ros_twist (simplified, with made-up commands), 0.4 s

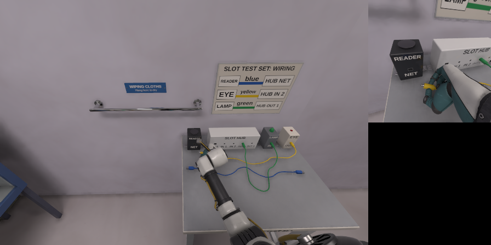R 551 -337 30, 40 30 -87, 60 -80 0, 2, tips 18 34 106, 18 57 108, 6 45 62, -10 42 56, -22 41 51. Base. Camera 75 -36 706, 73 -29 -62, -37 -93 0

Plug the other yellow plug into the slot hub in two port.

twist: {linear: {x: -0.008, y: -0.018, z: 0.001}, angular: {x: -0.01, y: -0.02, z: -0.11}}
gripper: {position: 0.000}
thumb: {thumb_x: 0.000, thumb_y: 0.000, thumb_z: 0.000}
index: {index_x: 0.000, index_y: 0.000, index_z: 0.000}
middle: {middle_x: 0.000, middle_y: 0.000, middle_z: 0.000}
ring: {ring_x: 0.000, ring_y: 0.000, ring_z: 0.000}
little: {little_x: 0.000, little_y: 0.000, little_z: 0.000}
cmd_vel: {linear: {x: 0.000, y: 0.000}, angular: {z: 0.000}}
